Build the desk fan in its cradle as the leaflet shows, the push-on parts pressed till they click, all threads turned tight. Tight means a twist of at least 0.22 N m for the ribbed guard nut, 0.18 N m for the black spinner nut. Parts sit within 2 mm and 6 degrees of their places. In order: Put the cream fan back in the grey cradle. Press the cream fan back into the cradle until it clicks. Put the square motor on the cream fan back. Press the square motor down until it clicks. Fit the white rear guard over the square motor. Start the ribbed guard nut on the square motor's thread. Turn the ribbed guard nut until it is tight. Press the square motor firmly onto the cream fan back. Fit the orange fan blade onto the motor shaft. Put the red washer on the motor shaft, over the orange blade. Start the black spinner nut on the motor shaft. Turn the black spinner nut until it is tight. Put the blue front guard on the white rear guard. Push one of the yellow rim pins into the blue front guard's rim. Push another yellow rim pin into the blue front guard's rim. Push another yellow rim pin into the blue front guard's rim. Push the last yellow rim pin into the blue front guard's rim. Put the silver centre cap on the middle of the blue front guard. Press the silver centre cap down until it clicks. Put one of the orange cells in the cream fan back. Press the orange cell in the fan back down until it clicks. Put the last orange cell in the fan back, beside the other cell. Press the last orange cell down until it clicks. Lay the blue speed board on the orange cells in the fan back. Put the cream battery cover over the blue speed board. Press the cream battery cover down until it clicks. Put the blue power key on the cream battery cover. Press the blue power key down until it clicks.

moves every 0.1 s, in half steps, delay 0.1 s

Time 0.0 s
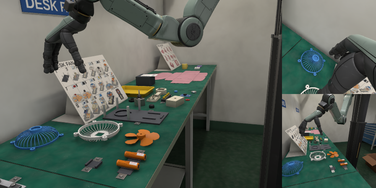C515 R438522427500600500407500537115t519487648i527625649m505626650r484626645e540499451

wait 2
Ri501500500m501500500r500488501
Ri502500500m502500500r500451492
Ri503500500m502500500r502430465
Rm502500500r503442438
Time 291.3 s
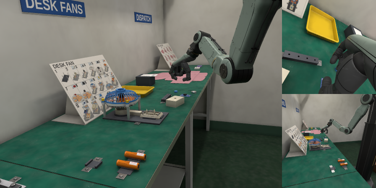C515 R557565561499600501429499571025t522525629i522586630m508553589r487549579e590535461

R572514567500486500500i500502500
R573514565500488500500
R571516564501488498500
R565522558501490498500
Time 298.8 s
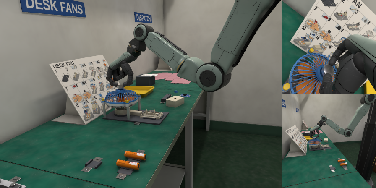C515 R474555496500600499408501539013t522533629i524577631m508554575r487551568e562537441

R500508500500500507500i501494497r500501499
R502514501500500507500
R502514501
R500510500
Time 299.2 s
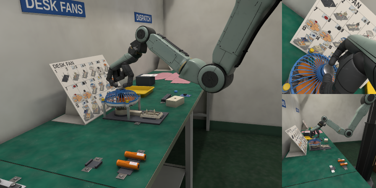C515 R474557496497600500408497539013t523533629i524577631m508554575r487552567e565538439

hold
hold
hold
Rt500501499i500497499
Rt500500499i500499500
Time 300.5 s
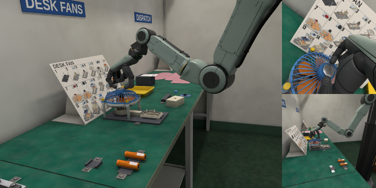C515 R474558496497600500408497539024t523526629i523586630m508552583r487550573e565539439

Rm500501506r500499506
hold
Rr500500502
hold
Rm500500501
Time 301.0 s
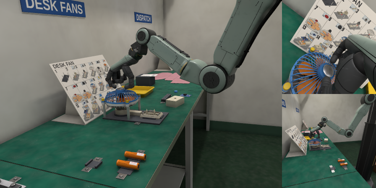C515 R474558496497600500408497539025t523526629i523586630m508553589r487549579e565539439

hold
R495492501
R485480505499500497500
R476480509500500496500
R467490512500500496500
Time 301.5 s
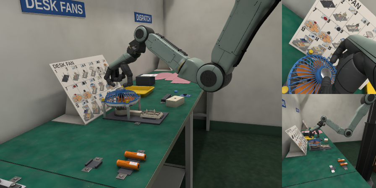C515 R471554497498600500408498539025t523526629i523586630m508553590r487549579e561537442

R471498513500500496500
hold
hold
R501498498
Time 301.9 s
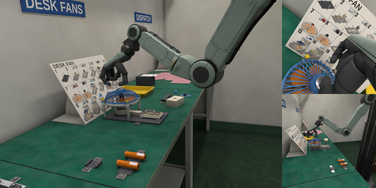C515 R468554499500600500408500539025t523526629i523586630m508553590r487549579e558534444

hold
R498506499
R497516501
R498522499
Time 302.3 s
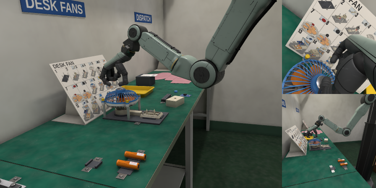C515 R467556499500600500408500539025t523526629i523586630m508553590r487549579e558535443

R501522498
R501524498
R500530500
R500532500
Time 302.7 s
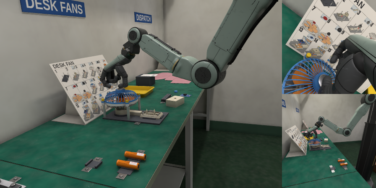C515 R467558499500600500408500539023t522527626i523586630m508553590r487549579e558535443

Rt500498503
hold
Rt500497504
hold
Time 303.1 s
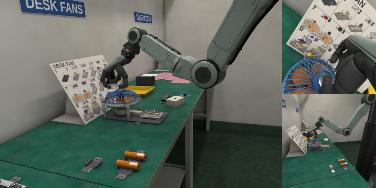C515 R467558499501600500408501539023t522527626i523586630m508553590r487549579e558535443

R499518502t500497505
R499500502t500496505
R499482502t500496506
R500470500
R501468498t500499500
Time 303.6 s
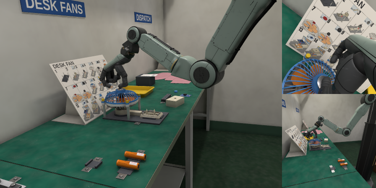C515 R467555499501600500408501539026t522524631i523586630m508553590r487549579e557534444

Rt500502497
hold
R500502500
Rt500501499
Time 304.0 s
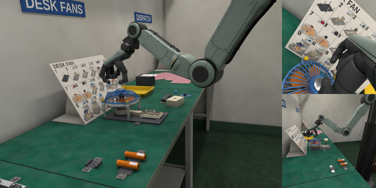C515 R467552499500600500408500539025t522525629i523586630m508553590r487549579e557534444

Rt500500501i499502503
Rt501494509i498509512
Rt501480518i497523518
Rt499470517i498530514
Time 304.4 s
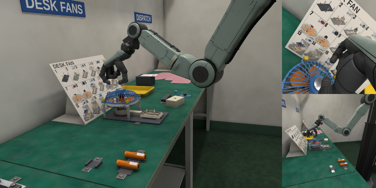C515 R467552499500600500408500539039t523518640i520599644m508553590r487549579e557534444

Rt500469508i500522506
Rt497481501
Ri501506499
Ri500504499
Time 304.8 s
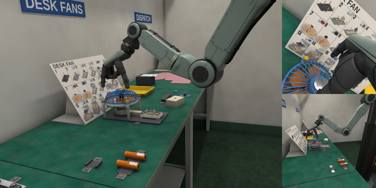C515 R467552499500600500408500539080t521488648i520621650m508553590r487549579e557534444

hold
R502490492t499504501i499493501
R506476475t500507501i500489501
R512478449t500510501i500490501
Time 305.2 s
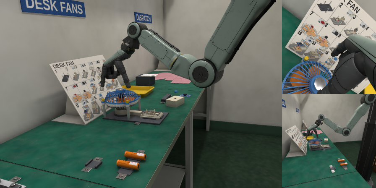C515 R468550496500600500408500539074t520491649i519617650m508553590r487549579e557534443

R519498423t500510500i500492500
R522512406t500510500
R523518401t500504500i500495500
R523518404t500505500i500496500
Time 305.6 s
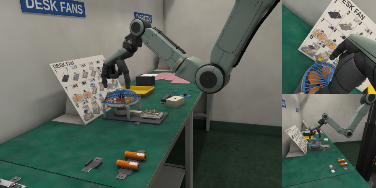C515 R472550480500600500408500539059t520503649i519609650m508553590r487549579e564540432

R523518404t500503500m500500499
R523518404t500507500i500493500m500500496r500500497
R523520404t500501500i500499500m499500500r500499500
R523518404i500501500m500500501
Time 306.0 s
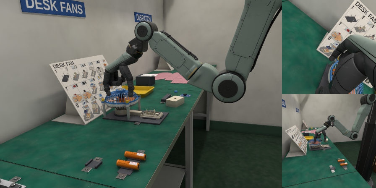C515 R477554459500600501408500539051t520508649i520603650m508553587r487549578e575544422

R523518404i500503500r500500502
R523518404
R522518403
R522518403
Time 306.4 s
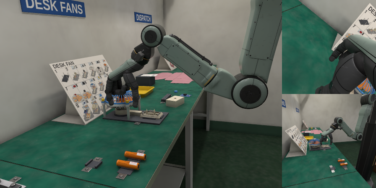C515 R482558437500600501408500539054t520506649i520605650m508553589r487548580e585546415

R523518404
R523518404
R523518404498500499500
R522520406
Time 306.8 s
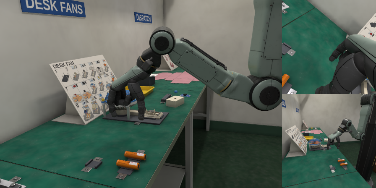C515 R487562416500600501408499539054t520506649i520605650m508553589r487549580e592546413

R522524410
R518532429
R509542459
R503536483
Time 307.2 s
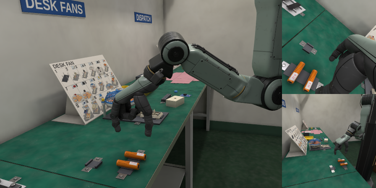C515 R491568398500600501408499539054t520506649i520605650m508553589r487549580e596546414

hold
hold
R499500502
hold
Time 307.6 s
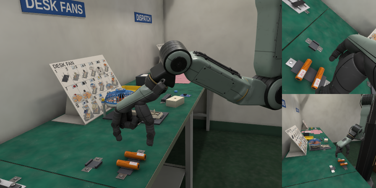C515 R492572397500600500408500539054t520506649i520605650m508553589r487549580e597546414

R502510501
R502528501
R502540501
R502542501
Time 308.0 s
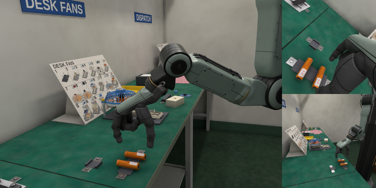C515 R492577397500600500408500539054t520506649i520605650m508553589r487549580e599546415

R502536501
R500528500499498502500
R500516500
R502506501500500500500
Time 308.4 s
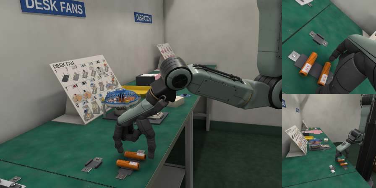C515 R492583398500600500408500538054t520506649i520605650m508553589r487549580e601546416

R500500500
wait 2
Rt500503500i500497500
Rt500505500i500495500
Ri500495500
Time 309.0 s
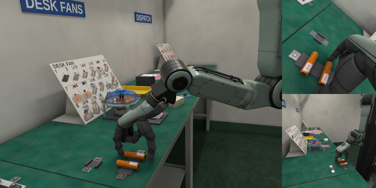C515 R492583398500600500408500539050t520509649i520603650m508553589r487549580e601546416

Rt500504500i500495500
Rt500504500i500495500
Rt500504500i500495500
Rt500504500i500495500
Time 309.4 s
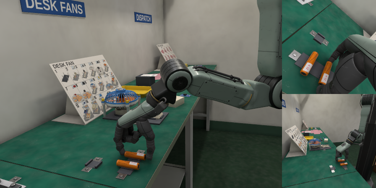C515 R492583398500600500408500539043t520513649i520597650m508553589r487549580e601546416

Rt500504500i500499500
Rt500503500i500497500
Rt500508499i501492499m500500497r500500497
Rt500512499i501487499m500500496r500500496
hold
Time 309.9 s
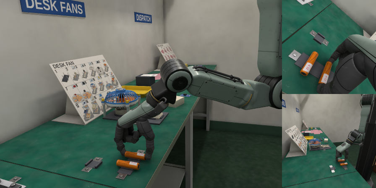C515 R492583398500600500408500539039t520515649i519595650m508553586r487549577e601546416

Rt501514499i502486499m500500496r500500497
Rm500500496r500500497
Rm500500496r500500497
Ri501487498m500500496r500501497
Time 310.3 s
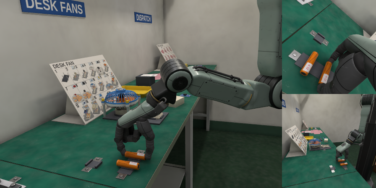C515 R492583398500600500408500539039t520515649i520594650m508553582r487549573e601546416

Rm500500496r500501497
R500492500
R500476500m500501497r500501497
R504464516
